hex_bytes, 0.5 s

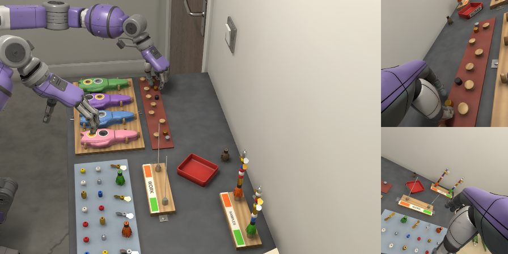R -244 786 929, 0 100 0, 100 0 -7, 96, tips 15 -12 123, 21 106 124, 4 106 125, -13 107 122. L -65 1056 1469, -1 100 0, -83 0 55, 13, tips 15 -27 125, 15 -67 126, 6 -43 74, -10 -40 66. Base. Camera 1088, 4 65 76, 100 -6 0

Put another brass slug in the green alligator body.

8008008008008008000008008008008008008008008008008008008007FC800827800800800E2A8007DA800805824800800800800800800800800800800
